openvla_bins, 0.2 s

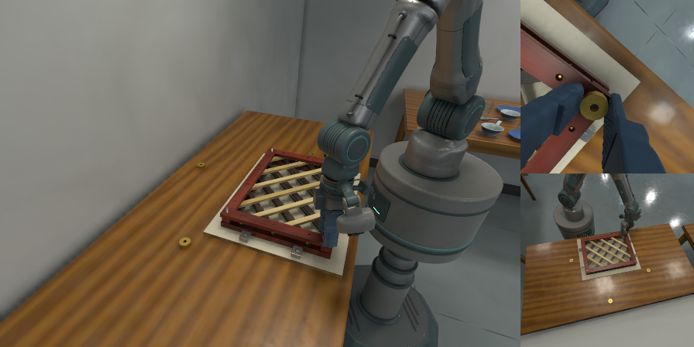R 163 157 671, 1 88 48, 2 48 -88, 28. Base. Camera 576, 2 -83 -56

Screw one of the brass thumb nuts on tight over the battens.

124 127 129 128 195 172 47 128 128 128
